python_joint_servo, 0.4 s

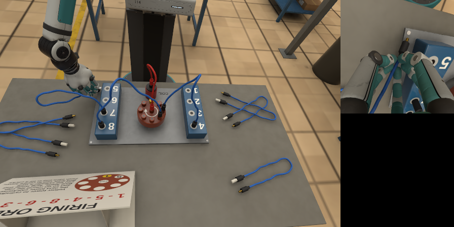R joints 28 51 93 7 47 -85, 534 -223 861, -12 17 -98, 62 78 6, 15, tips 0 -15 146, 14 -5 147, 9 13 147, -9 13 147, -15 -5 147. Torso joints 755. Base. Camera 1055 63 1537, -54 9 -84, -2 99 12
arm.servo_j([0.486, 0.896, 1.615, 0.129, 0.824, -1.489])
arm.gripper.move(0.015)
arm.move_thumb(0.000, -0.015, 0.146)
arm.move_index(0.014, -0.005, 0.147)
arm.move_middle(0.009, 0.013, 0.147)
arm.move_ring(-0.009, 0.013, 0.147)
arm.move_little(-0.015, -0.005, 0.147)
torso.move(0.755)
base.move(0.000, 0.000, 0.000)

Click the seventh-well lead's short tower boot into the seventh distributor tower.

arm.gripper.move(0.000)
arm.move_thumb(0.000, -0.007, 0.147)
arm.move_index(0.006, -0.002, 0.147)
arm.move_middle(0.003, 0.004, 0.148)
arm.move_ring(-0.004, 0.005, 0.147)
arm.move_little(-0.006, -0.002, 0.147)
